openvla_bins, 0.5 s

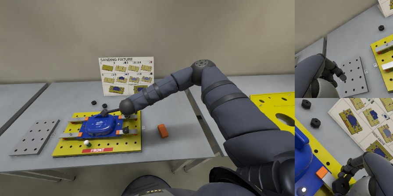R -126 104 621, -1 70 72, -29 -69 66, 28, tips 14 25 124, 24 68 125, 6 69 125, -10 43 56, -22 42 51. L -529 128 292, 0 70 72, 32 68 -66, 20, tips 15 -23 124, 15 -71 125, 6 -43 74, -10 -40 66, -21 -39 60. Base. Head -14 46. Camera 603, 0 -69 -72

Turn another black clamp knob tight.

128 128 128 128 190 191 35 129 134 125 127 126 127 128 125 126 128 128 128 128 128 128 128 128 128 128 128 128 52 128 128 128 128 128 128 128 128 128 128 128 128 128 128 128 128 128 128 128 128
